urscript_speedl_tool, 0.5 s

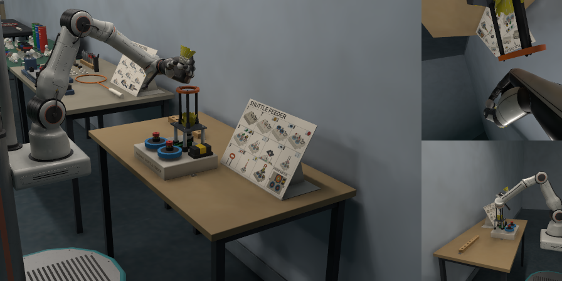R -118 438 2039, 9 -50 -86, 91 39 -13, 8, tips 21 46 177, 22 89 178, 9 62 98, -14 58 87, -31 57 79. Base. Camera 875, 0 35 94, 100 0 0

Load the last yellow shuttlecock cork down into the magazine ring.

speedl(in_tool([-0.031, 0.041, -0.185, 0.09, 0.39, 0.55]), a=5)
rq_move(255)
set_thumb([0.000, 0.000, 0.000])
set_index([0.000, 0.000, 0.000])
set_middle([0.000, 0.000, 0.000])
set_ring([0.000, 0.000, 0.000])
set_little([0.000, 0.000, 0.000])
set_base([0.000, 0.000, 0.000])
